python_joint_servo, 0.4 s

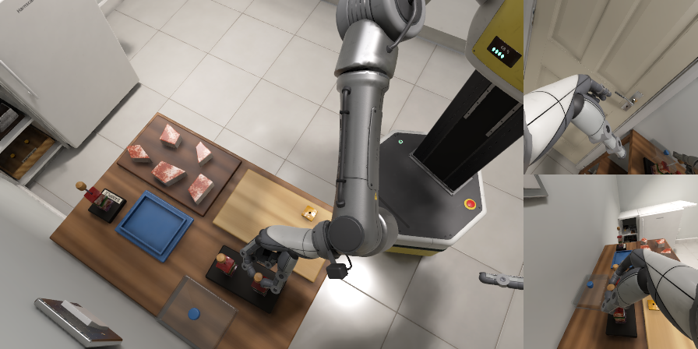R joints 107 15 -113 54 -111 70 -17, 838 -5 157, 70 18 -70, 24 -97 0, 4, tips 17 37 122, 18 66 123, 7 48 69, -11 45 62. L joints 18 17 -4 145 -3 -91 98, 582 282 240, 78 -51 -37, -55 -84 2, 104, tips 9 10 133, 25 -112 135, 7 -113 135, -11 -113 131. Torso joints 705. Camera 862 91 834, -22 -35 -91, -79 61 -5
right.servo_j([1.868, 0.266, -1.980, 0.940, -1.932, 1.222, -0.303])
right.gripper.move(0.004)
right.move_thumb(0.017, 0.037, 0.122)
right.move_index(0.018, 0.066, 0.123)
right.move_middle(0.007, 0.048, 0.069)
right.move_ring(-0.011, 0.045, 0.062)
left.servo_j([0.314, 0.304, -0.071, 2.522, -0.055, -1.588, 1.715])
left.gripper.move(0.104)
left.move_thumb(0.009, 0.010, 0.133)
left.move_index(0.025, -0.112, 0.135)
left.move_middle(0.007, -0.113, 0.135)
left.move_ring(-0.011, -0.113, 0.131)
torso.move(0.705)

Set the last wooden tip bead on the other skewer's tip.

right.servo_j([1.860, 0.260, -1.983, 0.939, -1.939, 1.219, -0.292])
right.gripper.move(0.000)
right.move_thumb(0.017, 0.042, 0.121)
right.move_index(0.019, 0.062, 0.122)
